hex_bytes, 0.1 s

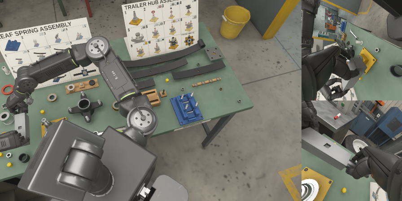R -523 852 403, 4 99 -13, -97 0 -26, 8, tips 13 27 103, 13 57 105, 5 38 53, -9 35 47, -18 35 43. L -489 836 273, -13 87 48, -96 0 -26, 19, tips 14 -19 104, 13 -65 105, 5 -38 53, -8 -35 47, -18 -35 43. Base. Camera 988, 3 88 48, 100 -3 0

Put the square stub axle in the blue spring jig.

8407ED7BF82680C728FFF8008008008008008008008008008008008008008008008007767B17937F173FF34800800800800800800800800800800800800800800800800800800
